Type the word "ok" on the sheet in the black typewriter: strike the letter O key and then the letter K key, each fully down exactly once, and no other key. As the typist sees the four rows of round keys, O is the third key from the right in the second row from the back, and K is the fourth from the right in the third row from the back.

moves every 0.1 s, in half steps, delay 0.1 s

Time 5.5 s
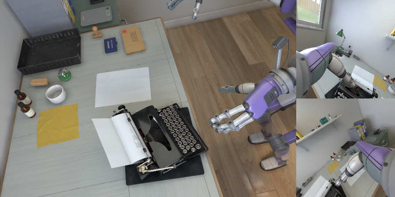C556 R519630431436546438430500572096t515488623i521606624m504606625r487607622e588647504 L536632329420556522535515592096t515512623i521394624m504394625r487393622e614648286

hold
Lt507496501i500497499m500499500
Lt537474501i501491496m500491499r500496499
Lt558443487i503475486m500478495r499487495
Lt551418467i505469479m500461482r497472485
Lt512411453i505470475m500464479r496469480
Lt487437463i503485485m501480487r496478484
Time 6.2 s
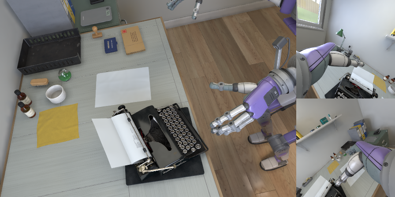C556 R519630431436546438430500572096t515488623i521606624m504606625r487607622e588647504 L536632329420556522535515592067t579447605i525367608m504363615r486373613e614648286

Lt479467480i501496496m501493493r498491492
Lt488490495i499501502m500501500
Lt495505505i493524518m499526516r500512509
Lt492521512i490558527m499572516r502555520
Lt482535511i492580521m501598482r506592495
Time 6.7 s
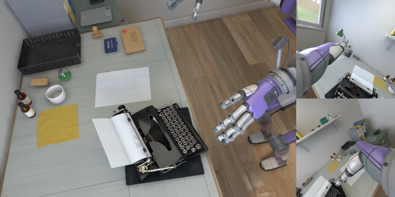C556 R519630431436546438430500572096t515488623i521606624m504606625r487607622e588647504 L536632329420556522535515592019t558402580i522372612m504364616r483365607e614648286

Lt471544501i497566507m503577454r507584461
Lt472537494i500537498m502535454r504547448
Lt482523494m501507478
Li500503499m500501494
Lt495503497i501504499r500500496
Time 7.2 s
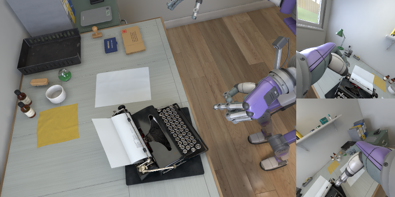C556 R519630431436546438430500572096t515488623i521606624m504606625r487607622e588647504 L536632329420556522535515592000t525453583i516448626m506456576r490459569e614648286

L495508509494504501500t497502498i501504499r500500498
L488522520484508500500
L480540535476514499500t499501499
L472554548469518498500
L467566555467518498500
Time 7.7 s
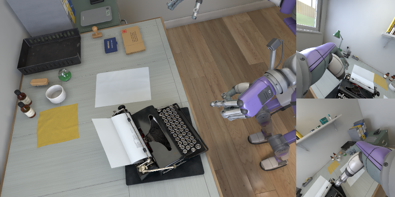C556 R519630431436546438430500572096t515488623i521606624m504606625r487607622e588647504 L533638334422559520542526587000t521456581i518452625m506456575r490460566e612651288

L463574561466520500500e475524521
L461578561468520500500e476524519
L461580561468520500500e473526526
L461582559466520498500e472532530
L463580555466520498500e474528530
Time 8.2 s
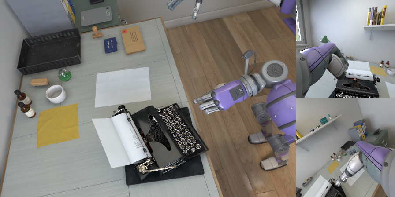C556 R519630431436546438430500572096t515488623i521606624m504606625r487607622e588647504 L523658349425565514556550566000t521456581i518452625m506456575r490460566e605658294

L462586553467520498500e476528529
L460588551468520500500e478528529
L461588545468518500500e479526529
L461588541468518500500e480526531
L465586539466520500500e482526531
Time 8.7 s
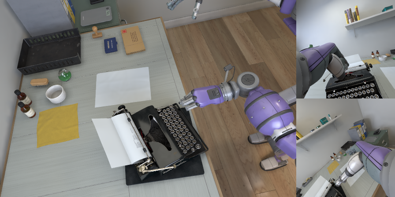C556 R519630431436546438430500572096t515488623i521606624m504606625r487607622e588647504 L513681362428569506566565538000t521456581i518452625m506456575r490460566e599666302

L468576530468520500500e487518524
L475562521469518498500
L480552515471516498500
L487536510480512499500
L491522505488508500500
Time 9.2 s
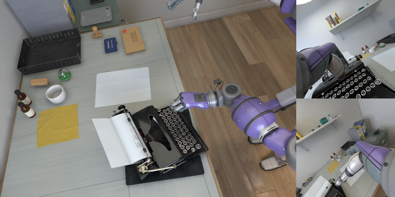C556 R519630431436546438430500572096t515488623i521606624m504606625r487607622e588647504 L506698369429570498570571508000t521456581i518452625m506456575r490460566e596669307

L494512503494504501500
hold
hold
hold
hold
L491524491
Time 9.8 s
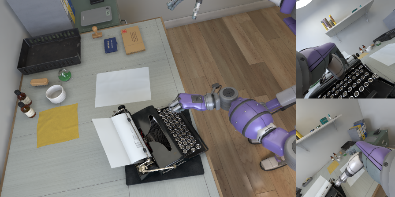C556 R519630431436546438430500572096t515488623i521606624m504606625r487607622e588647504 L505700369429570497570571503000t521456581i518452625m506456575r490460566e596670308

L484550482500502500500e502518504
L488554485
L495540495
L500534502
L500536500
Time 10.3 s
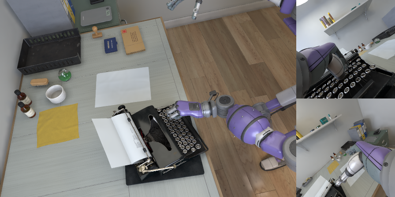C556 R519630431436546438430500572096t515488623i521606624m504606625r487607622e588647504 L502710367429570498570571502000t521456581i518452625m506456575r490460566e597675309

L500534500
L500532500
L500522500
L500508500
L498492498e494486499
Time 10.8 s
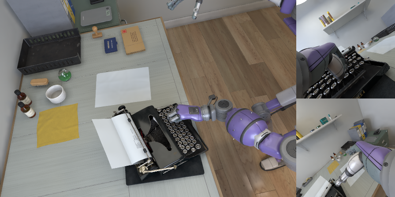C556 R519630431436546438430500572096t515488623i521606624m504606625r487607622e588647504 L502717367428570498569572502000t521456581i517451625m506456575r490460566e597678310

L498476498i500502499
L502466500
L510466499
L524480495i500501500
L533494494
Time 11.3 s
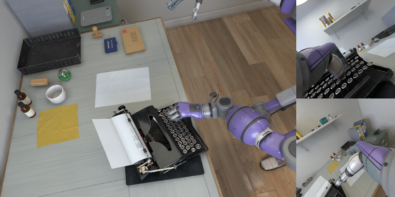C556 R519630431436546438430500572096t515488623i521606624m504606625r487607622e588647504 L504710367429570498570571502000t521456581i517452624m506456575r490460566e598674307

L528512496
L512522498e504506499
L502532502
L500532502
L500536500i500499500
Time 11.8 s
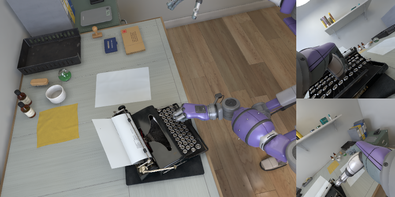C556 R519630431436546438430500572096t515488623i521606624m504606625r487607622e588647504 L508715366429570498570571502000t521456581i517453624m506456575r490460566e599677307

L500532500
L500522500
Li500498501
hold
hold
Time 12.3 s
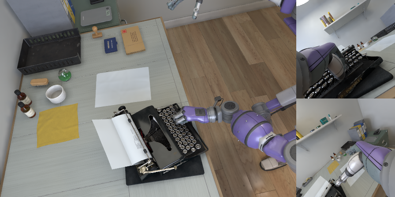C556 R519630431436546438430500572096t515488623i521606624m504606625r487607622e588647504 L508719366428569498569572502000t521456580i517451625m506456575r490460566e600679308

L498492498i500501500
L498474498e495480493
L498456498e493472491
L502448500e495470489
L508432499e500466484
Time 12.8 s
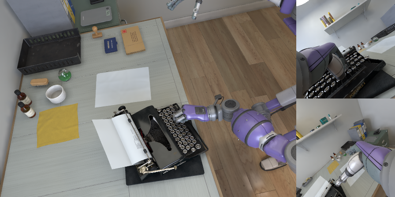C556 R519630431436546438430500572096t515488623i521606624m504606625r487607622e588647504 L508713366429570498570571502000t521456580i517452625m506456575r490460566e599675306

L516420496500500502500e505462477
L535412489499500506500e514460468
L553414487499500506500e521460461
L570416483501500506500e531466458
L578428482501500506500e537468455
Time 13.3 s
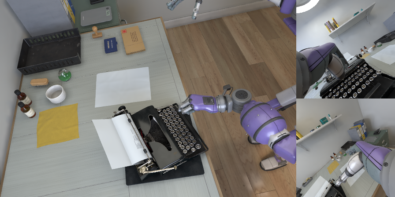C556 R519630431436546438430500572096t515488623i521606624m504606625r487607622e588647504 L519690363426567498567574502000t521456580i517452625m506456575r490460566e603665297

L576440482
L570452483499500504500
L555468487
L539478489
L520488495
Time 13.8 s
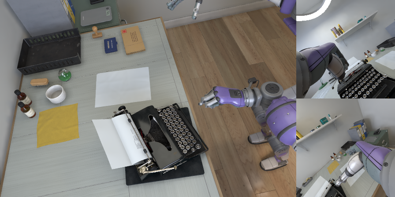C556 R519630431436546438430500572096t515488623i521606624m504606625r487607622e588647504 L535679360424565498565576502000t521456580i517452625m506456575r490460566e612661289

hold
hold
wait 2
Lt499499508i499492503m500500504r500500501
Lt498507527i499473504m499495522r500502513
Lt496530542i501460503m498472543r499493537
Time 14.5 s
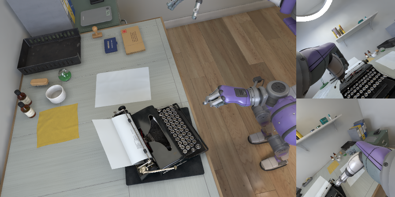C556 R519630431436546438430500572096t515488623i521606624m504606625r487607622e588647504 L536678359424565498565576502000t521456585i517448626m506456577r490460567e612660289

Lt495549535i503453498m498449544r497456553
Lt496549517i503469497m499449528r497439542
Lt498529501i502484497m500466508r499447518
Lt499513497i502491497m500482500r500474501
Lm500491499r500486498
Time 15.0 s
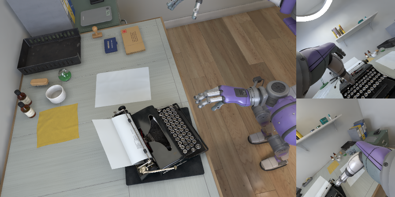C556 R519630431436546438430500572096t515488623i521606624m504606625r487607622e588647504 L536678359424565498565576502094t515510624i520400626m504401626r487403623e612660289

hold
Lm500498500
hold
hold
hold
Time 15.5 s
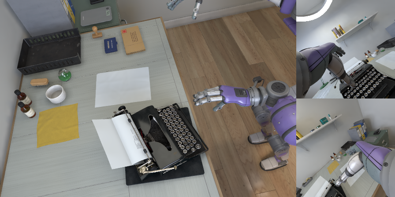C556 R519630431436546438430500572096t515488623i521606624m504606625r487607622e588647504 L536678360424565498565576502096t515512623i521394624m504394625r487393622e612660289

hold
hold
hold
hold
hold
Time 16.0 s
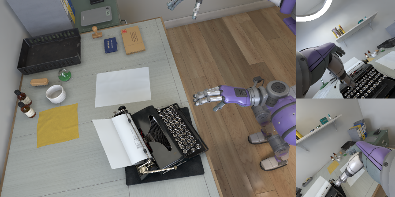C556 R519630431436546438430500572096t515488623i521606624m504606625r487607622e588647504 L536678359424565498565576502096t515512623i521394624m504394625r487393622e612660289

hold
hold
hold
hold
hold
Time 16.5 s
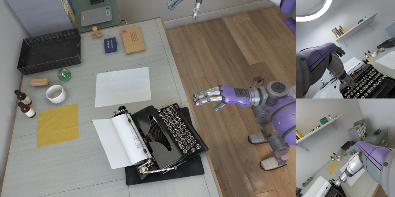C556 R519630431436546438430500572096t515488623i521606624m504606625r487607622e588647504 L536678359424565498565576502096t515512623i521394624m504394625r487393622e612660289

done
